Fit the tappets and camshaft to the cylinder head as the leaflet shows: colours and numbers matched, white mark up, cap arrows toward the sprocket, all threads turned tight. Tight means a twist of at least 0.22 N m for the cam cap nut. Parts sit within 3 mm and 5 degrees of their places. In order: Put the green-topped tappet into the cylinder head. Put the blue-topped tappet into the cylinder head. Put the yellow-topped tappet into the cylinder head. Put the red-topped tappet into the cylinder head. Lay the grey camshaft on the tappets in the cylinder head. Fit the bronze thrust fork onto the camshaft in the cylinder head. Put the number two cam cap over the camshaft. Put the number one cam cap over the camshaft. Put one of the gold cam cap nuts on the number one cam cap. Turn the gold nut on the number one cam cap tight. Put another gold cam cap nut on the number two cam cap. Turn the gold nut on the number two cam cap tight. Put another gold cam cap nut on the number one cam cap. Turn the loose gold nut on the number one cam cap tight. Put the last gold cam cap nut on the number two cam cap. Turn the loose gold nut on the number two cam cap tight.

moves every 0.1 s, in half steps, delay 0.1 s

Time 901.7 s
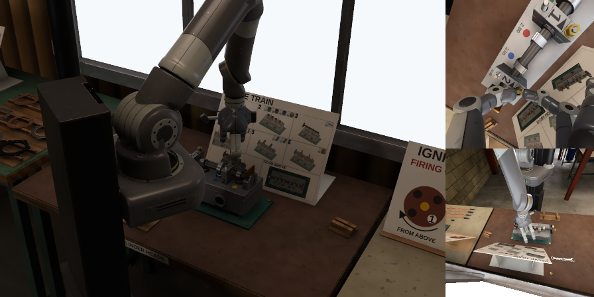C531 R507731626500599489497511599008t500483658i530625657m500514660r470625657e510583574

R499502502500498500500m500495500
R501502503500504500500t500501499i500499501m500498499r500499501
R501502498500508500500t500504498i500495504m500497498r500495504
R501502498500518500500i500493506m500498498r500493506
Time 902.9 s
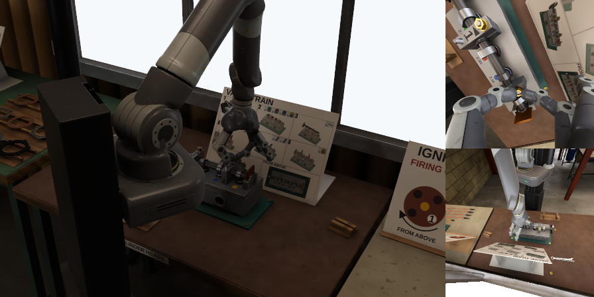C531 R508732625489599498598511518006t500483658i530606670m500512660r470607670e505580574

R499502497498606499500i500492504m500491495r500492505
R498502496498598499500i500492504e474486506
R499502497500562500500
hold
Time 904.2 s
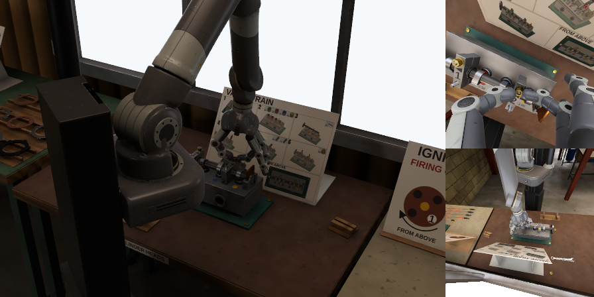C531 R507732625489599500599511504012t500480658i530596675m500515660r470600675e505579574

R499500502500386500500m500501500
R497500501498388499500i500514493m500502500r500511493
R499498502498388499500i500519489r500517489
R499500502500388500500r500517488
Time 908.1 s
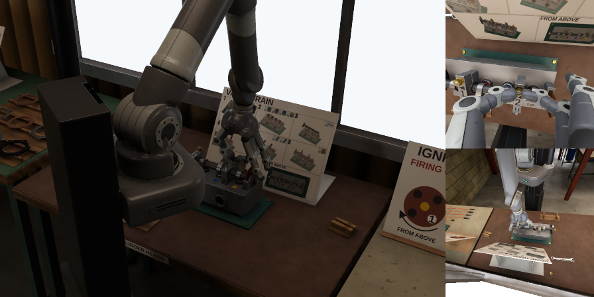C531 R508732625490599505587511452006t500483658i530597676m500512660r470603673e500577575

R497502501498456499500t500499500i500501500m500501500
R497502501500414500500t500497500i500501500m500503500
R498502503500392500500t500495500m500503500r500501500
R499502504500386500500t500497500
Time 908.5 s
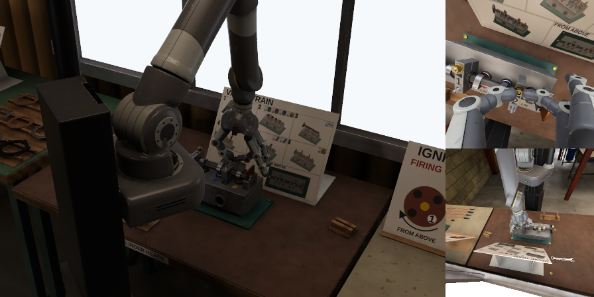C531 R507732625490599501599510493010t500482658i530598676m500515660r470603673e503579575

R499500504500386500500i500503498m500503500r500502499
R499500502499388502500i500507496r500505497
R499498502499390502500i500515491r500513491
R497500501500388500500i500516490r500509494e517512500
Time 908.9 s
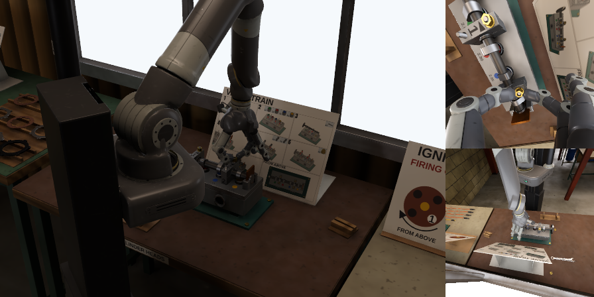C531 R507732626492599493569511572015t500479658i530602673m500517660r470606671e508582575

R497500501500388500500i500516489r500513490
R498500499500396500500i500513490r500510492
R500500500498436499500r500509492
Ri500505495
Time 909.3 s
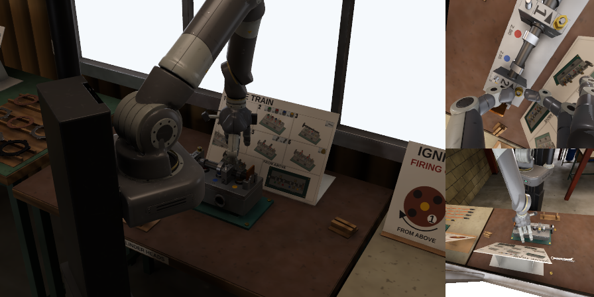C531 R507732626500599490497510599015t500479658i530621660m500518660r470621661e510583575

R500500500500498500500r500503497
Rr500505496
Rr500503497
R500500500500502500500t500504500m500496500r500503497
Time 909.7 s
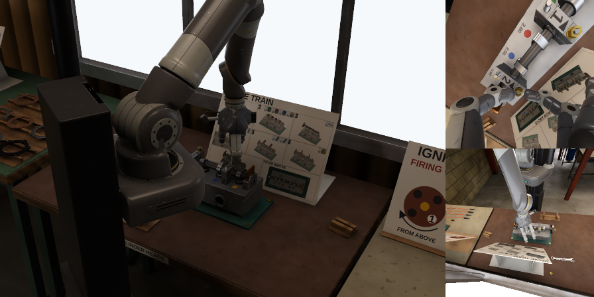C531 R507732626500599489493511599015t500479658i530624657m500518660r470623658e510583575

R500500500500510500500t500505500i500501500m500495500
R502500501500514500500
Rt500504500m500495500
R499500502501500498500t500499500m500495500
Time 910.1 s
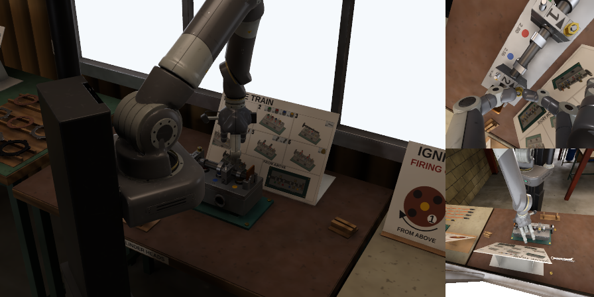C531 R507732626500599489500511599007t500483658i530625656m500513660r470624657e510583575

Rt500499500m500499500
R499502502500502500500t500502499i500498501m500497498r500499501
R500502500499508502500t500503498i500496504m500497497r500494505
R500500500500518500500t500504498i500495505m500496498r500493506
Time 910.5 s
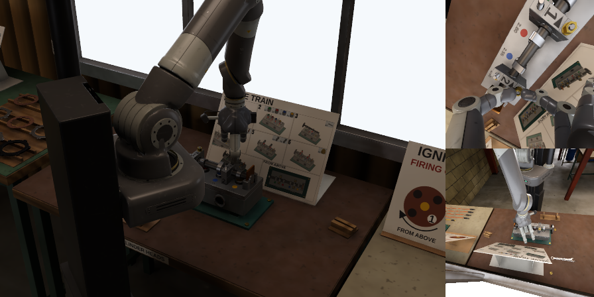C531 R507732626500599490501510599006t500482658i530623659m500512660r470624658e510583575

R500500500500552500500i500496503r500492506
R503500499500586500500r500492506
R503502499500602500500t500504498i500497502m500495498r500492505
R502502497500606500500t500505498i500499500m500494497r500492505e493492496
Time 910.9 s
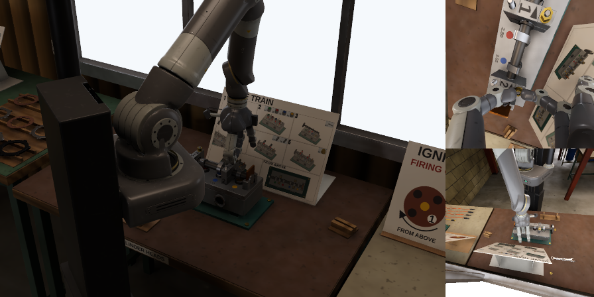C531 R507732626494599491555511583006t500482658i530613667m500512660r470613666e508582575

R502500497500606500500i500499500r500492505
R502502497500604500500m500493496r500493504
R501502496500604500500t500506497i500501499m500492496r500493504
R501502496500604500500i500502499r500492504
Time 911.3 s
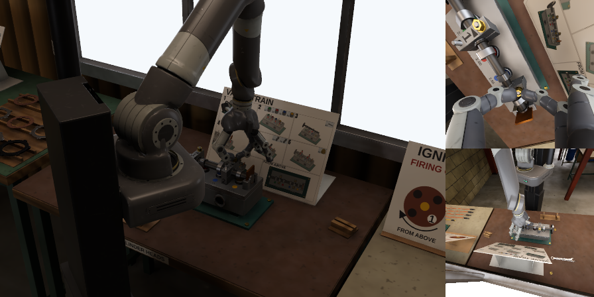C531 R508732626490599497596511527006t500483658i530607671m500512660r470605671e505580575

R498502496500604500500
R498502496498596499500i500503498r500494503
R498502496498558499500
R498502499500520500500
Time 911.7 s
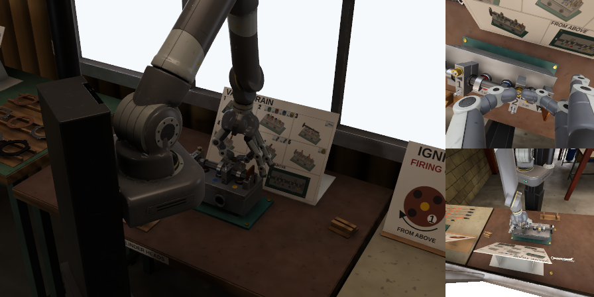C531 R508732625491599505588511453006t500483658i530607671m500512660r470597675e499577576

R498502499500502500500i500501499m500491496r500498501
hold
Rt500504498i500501499m500493497
R498502499500500500500t500501499m500498499r500501500
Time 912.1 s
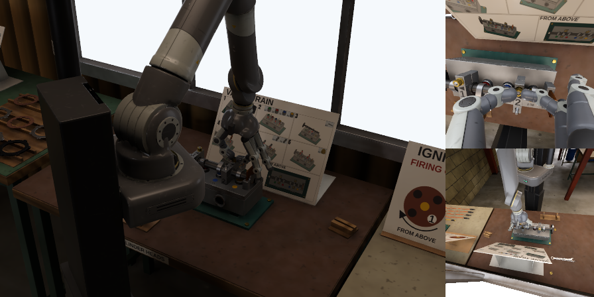C531 R508732625491599505587511451006t500483658i530604673m500512660r470596676e499577576

R498502499500494500500t500499500i500503498m500501500
R497502501500454500500t500498500m500502500e519508494
R498500503500412500500t500496500m500504500
R501500503500392500500t500497500m500503500
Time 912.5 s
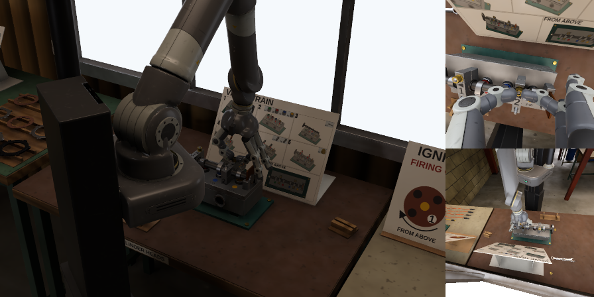C531 R507732625490599502598510483010t500481658i530603674m500515660r470597675e502578575

R499502502500388500500
R499500502500386500500i500508495m500502500r500510494
R499500502498386499500i500510494m500502500r500517490
R501500503498388499500i500516489r500516490e522514500
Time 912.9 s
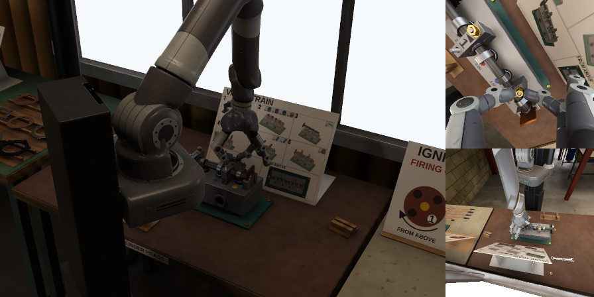C531 R507732625491599495583510555014t500480658i530606672m500517660r470601673e507581575

R496500502500388500500i500510492r500514490
R497500501500388500500r500511492
R497500501498396499500i500505496r500510493
R498500499498436499500i500506495r500506496
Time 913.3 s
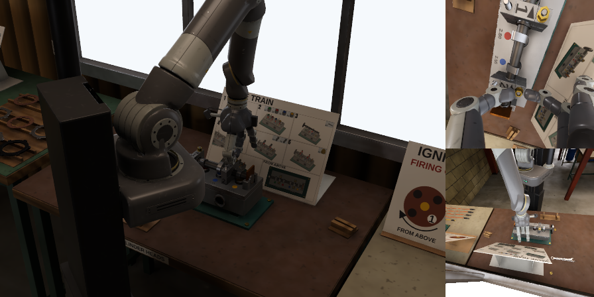C531 R507732626499600490512510599015t500479658i530613667m500518660r470620661e510583575

Rr500503498
Ri500505496r500501499
Ri500505496
R500500500500500500500t500504500i500509492m500496500
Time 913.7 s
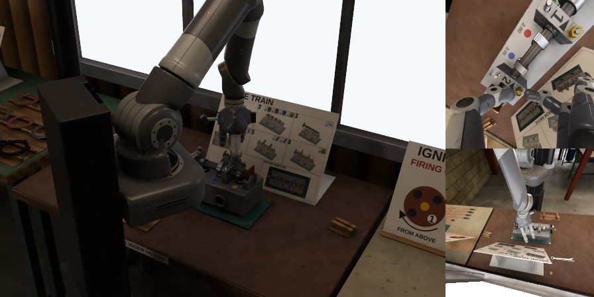C531 R507732626501599490494511599015t500479658i530617664m500518660r470623658e510583575

R501500503500498500500t500505500m500495500
R501500503499496502500
R502500501499500502500t500501500m500495500
R502500501500504500500t500499500m500495500
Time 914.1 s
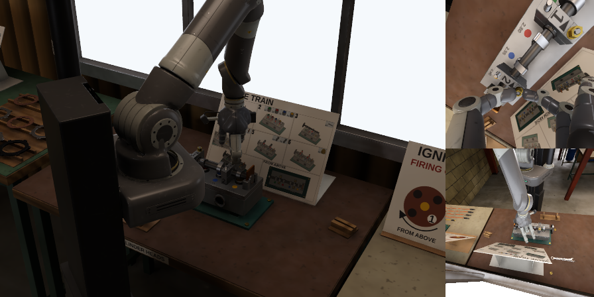C531 R507732626501599489493511599007t500482658i530621660m500513660r470623659e511584575

R502500501500506500500m500495500
R500500500500506500500t500501499m500499499
R500500500500508500500t500504498i500501499m500497497r500499500
R501500498500518500500i500499501r500497503
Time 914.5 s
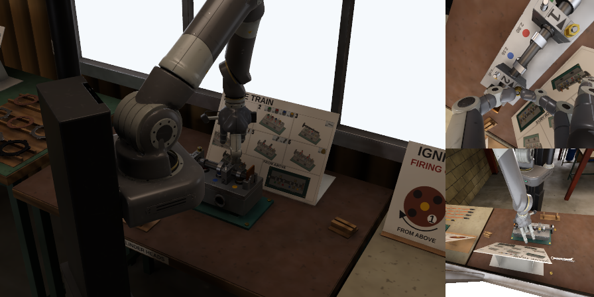C531 R507732626500599489498511599006t500482658i530621661m500511660r470622660e510584575

R501502498500554500500t500505498i500497502m500496498r500496503
R503502499500588500500i500496503m500495498r500497502
R503500499500604500500t500505498i500495503m500494497r500496503
R503500499501608498500i500492506m500493497r500492506
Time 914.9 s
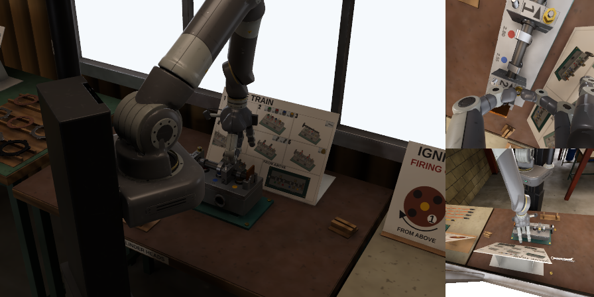C531 R507732626494599491553511584006t500482658i530616664m500511660r470616664e509583575

R501502498501608498500t500506497i500492505m500492496r500492506
R501502498500606500500i500492505r500492505e489488495
R499502497500606500500i500492505r500494504
R499502497500606500500i500492505r500494503
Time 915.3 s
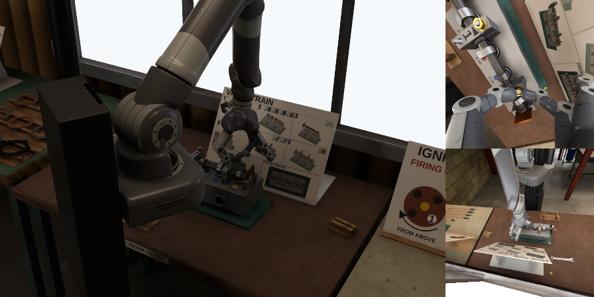C531 R508732625490599497595511528006t500482658i530607670m500511660r470608670e506580574

R499502497500606500500i500492505r500494503
R499502497500598500500
R498502499498560499500i500497501r500494503
R500502500498520499500
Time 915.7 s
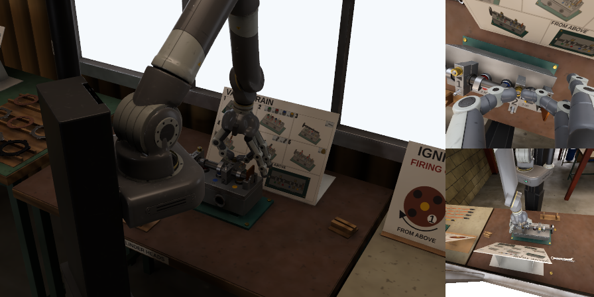C531 R508732625490599505589511455006t500482658i530599675m500511660r470601673e500577576

Ri500499500r500495502
Ri500497501m500491496r500496502
R500500500500500500500
hold
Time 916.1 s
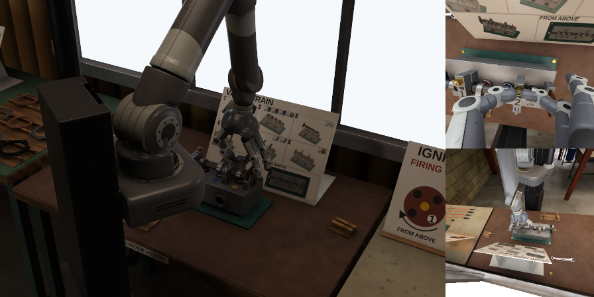C531 R508732625491599505587511452006t500483658i530596676m500512660r470596676e499577576

hold
hold
Rt500505497m500493496
R499502502500494500500t500502499m500497499
R499502502500454500500t500499500m500501500
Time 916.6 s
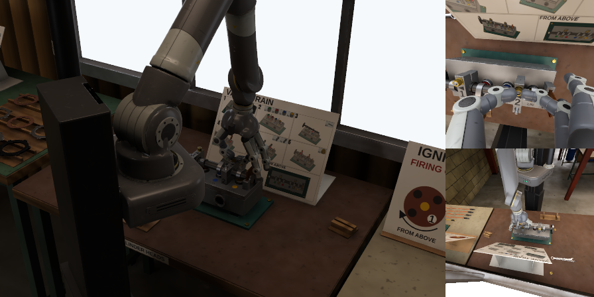C531 R508732625491599505588511453006t500483658i530595676m500512660r470595677e500577576

R498502503500412500500t500498500m500502500
R498502503500392500500t500496500m500503500
R498500503500388500500t500496500m500504500
R498500503500388500500t500498500
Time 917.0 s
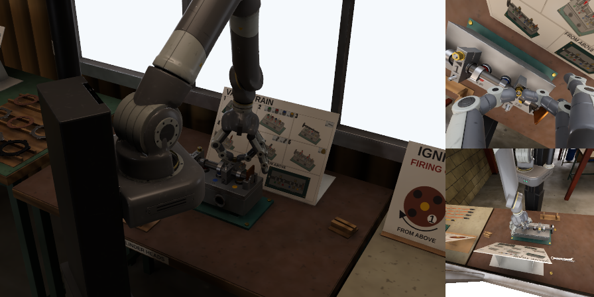C531 R507732625490599497596510526012t500480658i530595676m500515660r470595677e505580575

R499500502499388502500i500505497m500503500r500506497
R501500503500388500500i500516491r500517491
R499500502500388500500i500520488r500517490e517512500
R497500501500388500500i500519488r500516489
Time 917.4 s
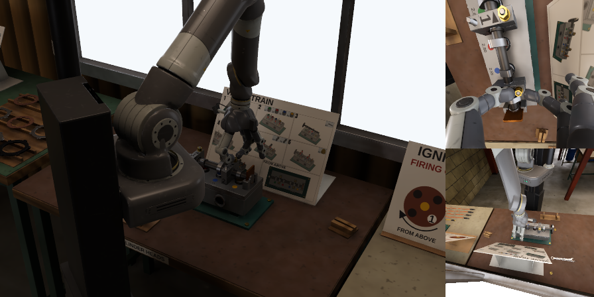C531 R507732626495599491542510590015t500479658i530608669m500518660r470608670e509583575

R498500499500396500500t500501500i500515490r500512491
R498500499498436499500r500512491
Ri500506495r500508493
R500500500500498500500
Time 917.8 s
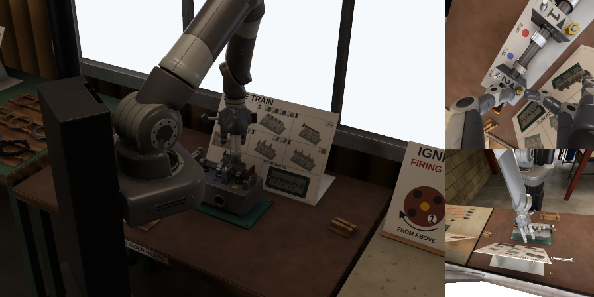C531 R507732626501599489493511599015t500480658i530622659m500518660r470622659e510583575

Rr500501499
hold
R500500500500500500500t500504500m500496500
R499500502500488500500t500505500m500495500
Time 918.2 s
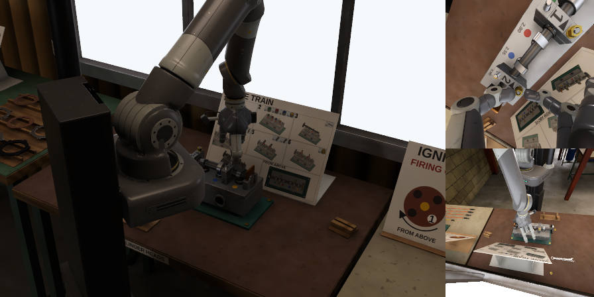C531 R507732626500599490493510599013t500480658i530624657m500517660r470622659e510583575

R500500500500478500500m500495500
Rt500499500m500495500
R499502502500500500500m500495500
R499502502500504500500t500500499m500499499
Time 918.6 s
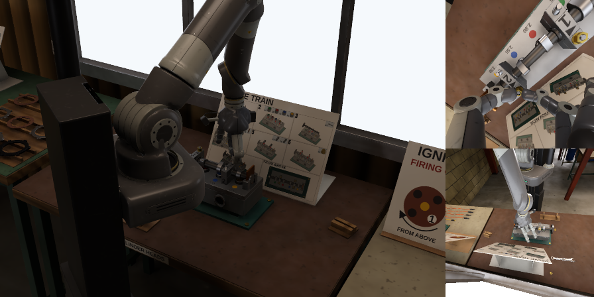C531 R507732626501599490484510598006t500482658i530624657m500511660r470623659e510584575

R500500500500506500500t500504499i500497502m500497498r500500499
R501500498500510500500i500493506r500498502
R500500500500518500500t500504498i500493506r500496503
R502502501500554500500t500504498i500493506m500496498r500497502
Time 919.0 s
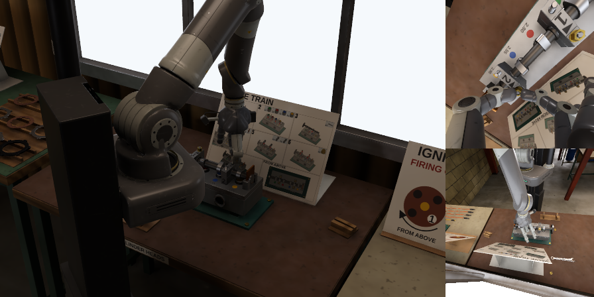C531 R507732626501599490490510599006t500482658i530620660m500512660r470619662e510583575

R503502499500594500500t500505498i500492506m500495497r500497502
R503502499500610500500i500492506m500494497r500498501
R503502499500612500500t500505497i500492505m500493496r500499500e495494497
R504502498500612500500t500506497i500492505m500492496r500499500
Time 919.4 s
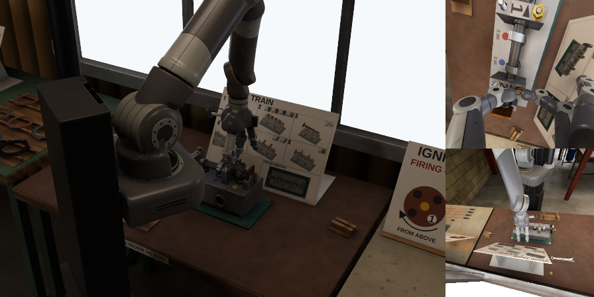C531 R507732626494599491556511582006t500483658i530611668m500512660r470610669e509582575

R502502497500614500500i500493504r500501499
R502502497500614500500i500492504r500502498
R499502497500612500500
R499502497498612499500i500493503r500504497
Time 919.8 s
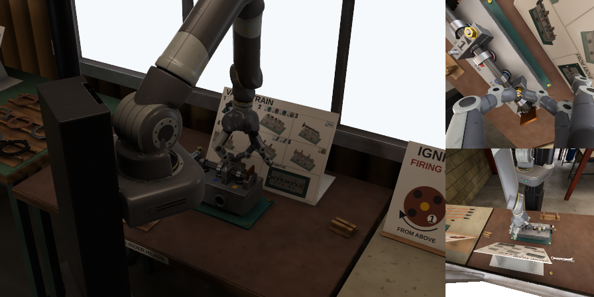C531 R508732625489599499599511511006t500483658i530602673m500512660r470604673e504579575

R499502497498604499500i500494503r500505497
R499502497500564500500
R498500499500522500500
hold
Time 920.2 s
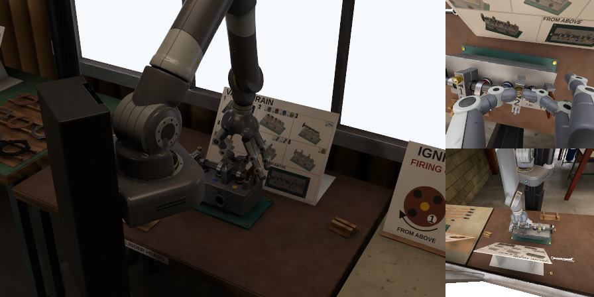C531 R508732625490599505587511452006t500483658i530596676m500512660r470607671e499577576

R500502500
Rt500504498m500494497
R500502500500500500500t500501499m500498499
R500502500500494500500t500499500m500501500
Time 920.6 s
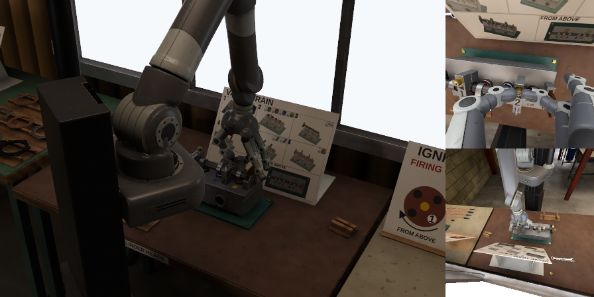C531 R508732625491599505587511452006t500483658i530595676m500512660r470608670e499577576

R499502502500456500500t500498500m500502500
R499500502500414500500t500496500m500504500e532514493
R501500503500392500500t500497500
R501500503500388500500m500503500
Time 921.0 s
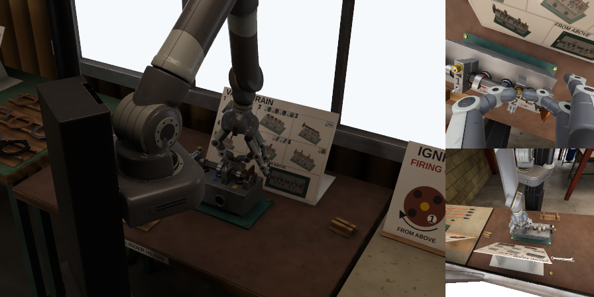C531 R507732625489599501599511494011t500481658i530595676m500515660r470608670e504579575

R498500503500388500500i500511494m500503500r500506496
R498500503500388500500i500517491r500507495
R499500502500388500500i500517490
R498500499500388500500i500516489r500506496e516514498
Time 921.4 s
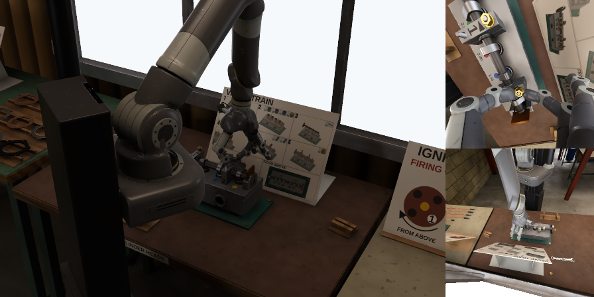C531 R507732626493599493569510572015t500480658i530607670m500518660r470613667e508582575

R497500501498388499500i500514490r500505495
R497500501498398499500r500505496
R497500501500436500500i500506495r500505496
R500500500r500506495
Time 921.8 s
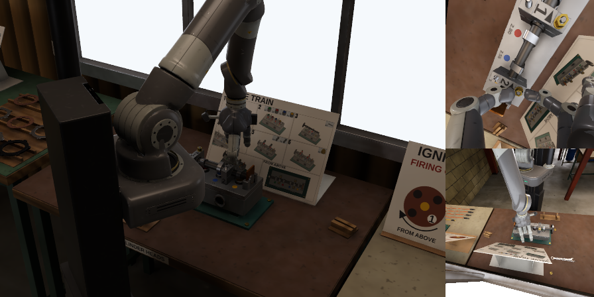C531 R507732626500599490495510599016t500479658i530623659m500518660r470617663e510584574

Rr500505496
Ri500501499r500505496
Rt500504500m500496500r500505495
R500500500498504499500t500505500
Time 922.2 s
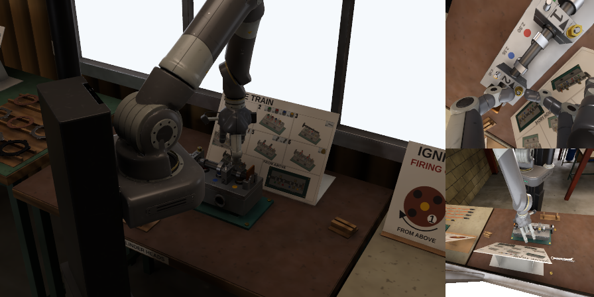C531 R507732626500599490494510599014t500480658i530624657m500518660r470622659e510584574

R500500500498506499500m500496500
R499500502500502500500t500504500m500496500
R499500502500496500500t500499500m500496500
R499502502500498500500m500496501
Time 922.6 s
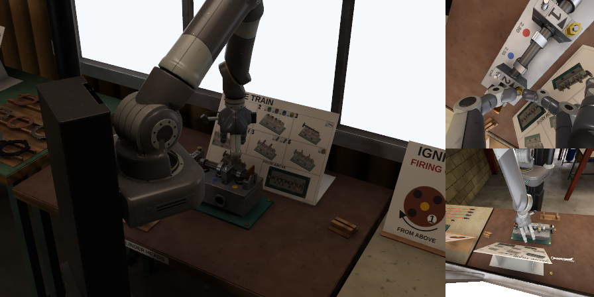C531 R507732626501599489496511599007t500483658i530625657m500513660r470620661e510584575

R499502502500502500500t500500499m500499500
R500502500500508500500t500503498i500498502m500498498r500503497
R501502498500518500500t500504499i500493506m500498498r500501499
R501500498500554500500t500504499m500497498r500499501
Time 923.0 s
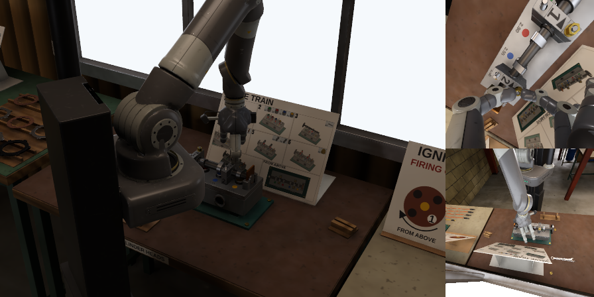C531 R507732626500599489500511599006t500482657i530624658m500512659r470619662e510584575

R503500499500590500500i500492506r500499501
R503502499500604500500t500504499i500493505m500495498r500499501e499496497
R503502499501606498500t500504498i500492506m500494497r500497502
R503502499501608498500i500492505m500493497r500496503
